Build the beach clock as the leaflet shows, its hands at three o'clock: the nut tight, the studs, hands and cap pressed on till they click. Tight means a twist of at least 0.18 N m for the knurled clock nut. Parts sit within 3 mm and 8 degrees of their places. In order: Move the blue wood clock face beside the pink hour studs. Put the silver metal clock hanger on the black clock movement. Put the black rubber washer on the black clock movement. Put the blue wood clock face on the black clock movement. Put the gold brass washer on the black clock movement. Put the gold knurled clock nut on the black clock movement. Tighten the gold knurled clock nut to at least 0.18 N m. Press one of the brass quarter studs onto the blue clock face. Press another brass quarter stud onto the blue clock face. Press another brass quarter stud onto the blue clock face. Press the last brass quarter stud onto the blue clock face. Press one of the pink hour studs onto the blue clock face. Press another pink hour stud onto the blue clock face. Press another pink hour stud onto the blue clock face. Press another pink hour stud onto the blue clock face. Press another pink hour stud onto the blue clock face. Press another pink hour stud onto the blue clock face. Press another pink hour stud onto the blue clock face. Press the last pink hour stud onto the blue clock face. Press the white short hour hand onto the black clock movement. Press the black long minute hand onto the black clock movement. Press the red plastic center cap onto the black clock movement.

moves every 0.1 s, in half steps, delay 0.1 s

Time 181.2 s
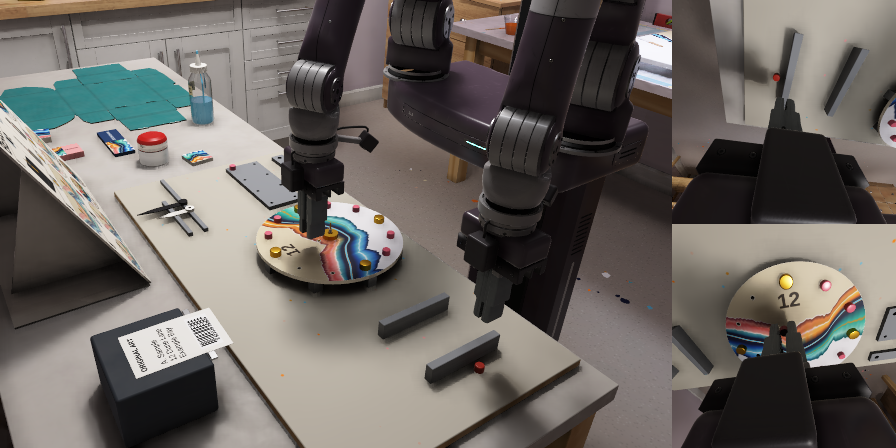C531 R493624443500600501445499584011e514516486 L547620394500600500444500583003e566502424

R537500433
R526504452
R513510475
R504514491
R501512498
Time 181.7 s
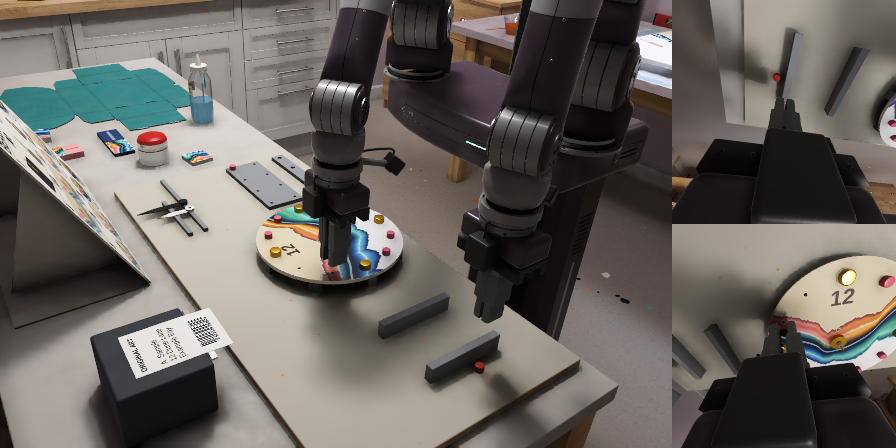C531 R499626431500600500445500584011e517522479 L547620394500600500444500583003e566502424

R501504503
hold
hold
hold
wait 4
R499504502
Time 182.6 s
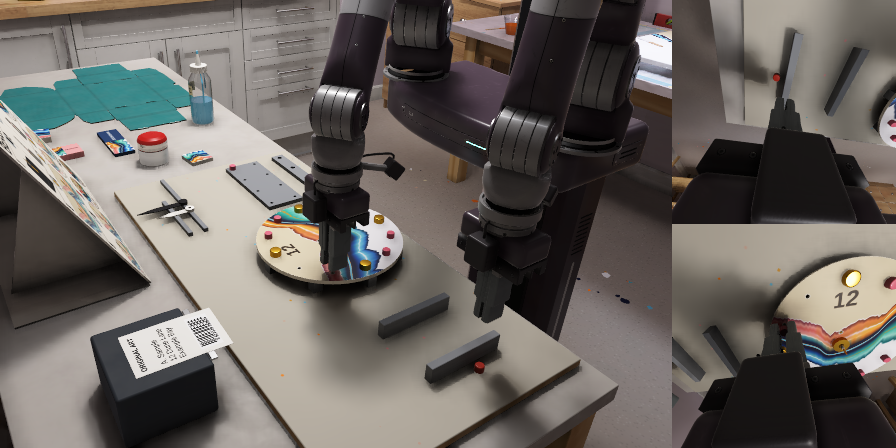C531 R499627431500600500445500584011e517523479 L547620394500600500444500583003e566502424

R497510501
R499510502
R501510503
R501510503
R499510502
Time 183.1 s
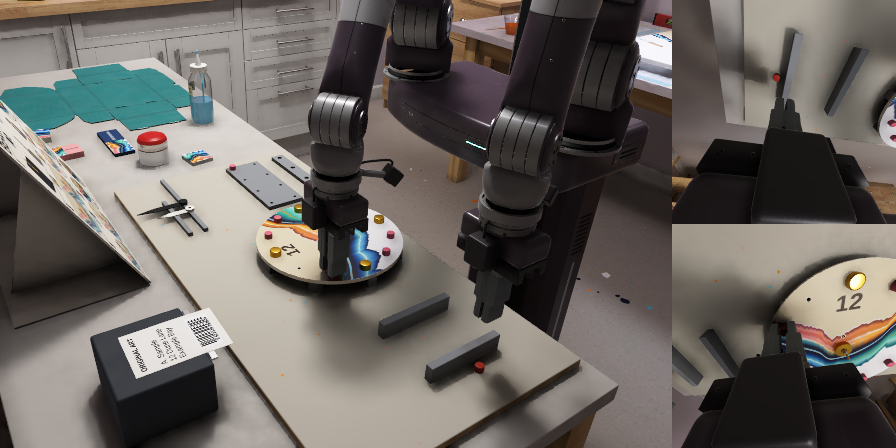C531 R499630431500600500445500584011e516525478 L547620394500600500444500583003e566502424

hold
hold
hold
R499500502
R498498504498500499516
hold
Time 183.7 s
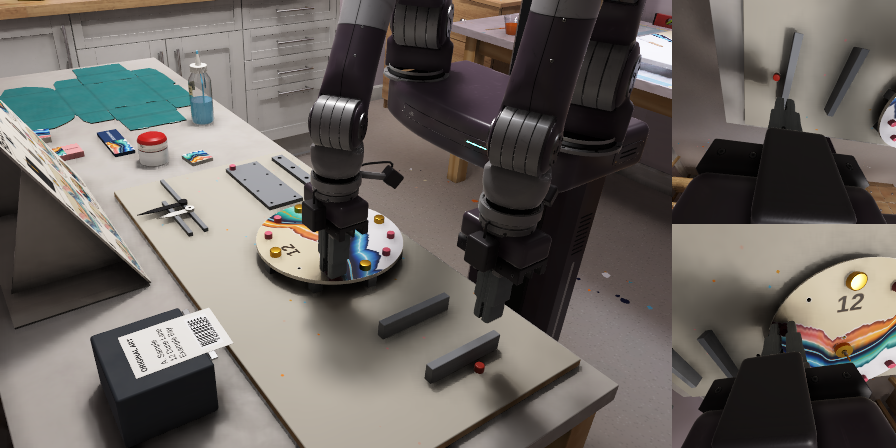C531 R499631431500600500445500584011e516525478 L547620394500600500444500583003e566502423

hold
hold
R503494503
R501482503
R499470508
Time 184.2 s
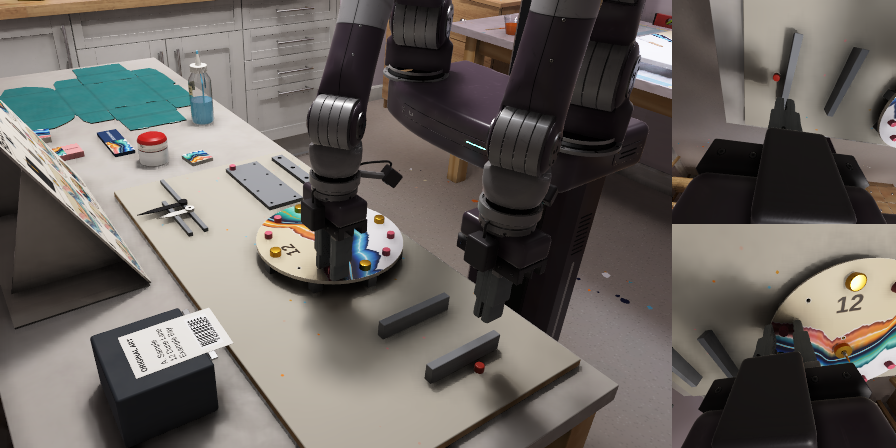C531 R499630431500600500445500584027e516524479 L547620394500600500444500583003e566502424

R489466526
R477468545
R465472570
R454478589
R450488599
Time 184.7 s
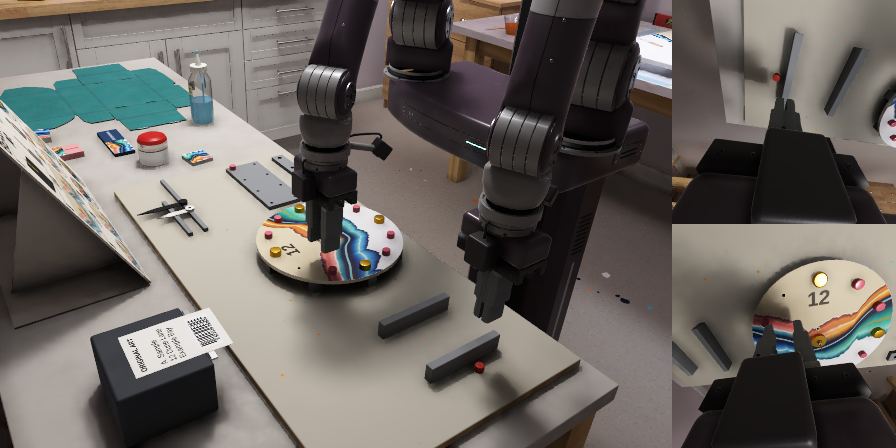C531 R492622443501600499445501584027e513513489 L547620394500600500444500583003e566502424

R450498600502500501500
R450502600
R450504600
R450508600
R450508600
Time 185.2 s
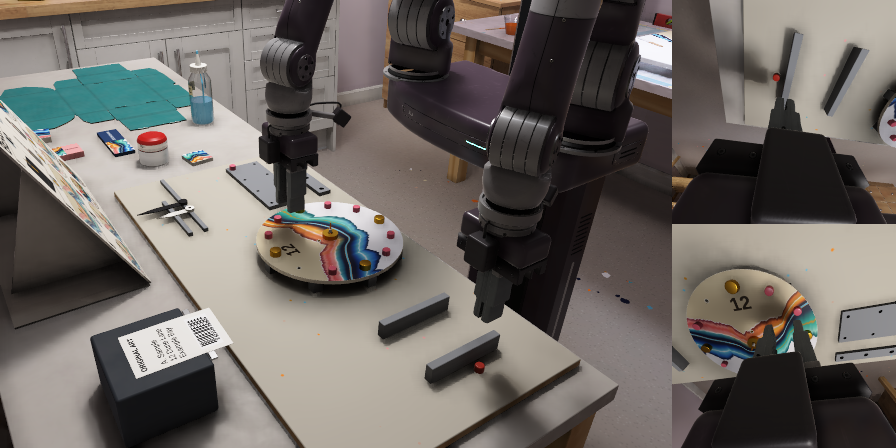C531 R477622472501600499445501584027e504508503 L547620394500600500444500583003e566502423

R448508600
R450508600503500503500
R450508600
R448508600
R449510602
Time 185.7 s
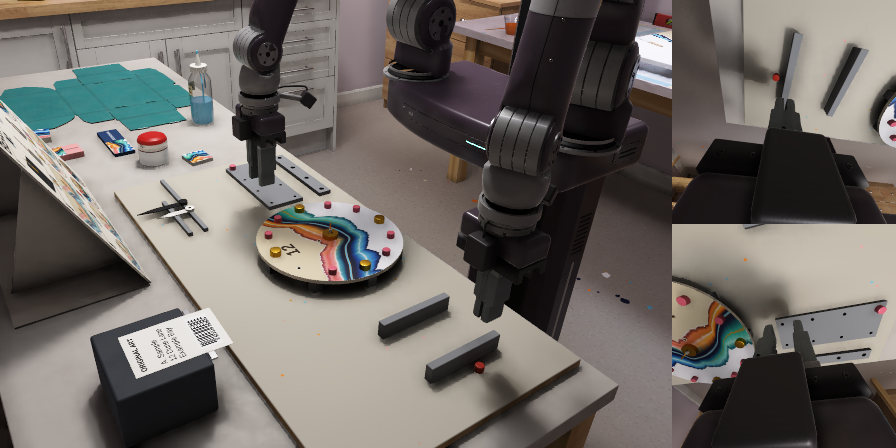C531 R464624496500600499445501584027e495508517 L547620394500600500444500583003e566502423

R450510600
R453508597
R456506590
R463508573
R474512552
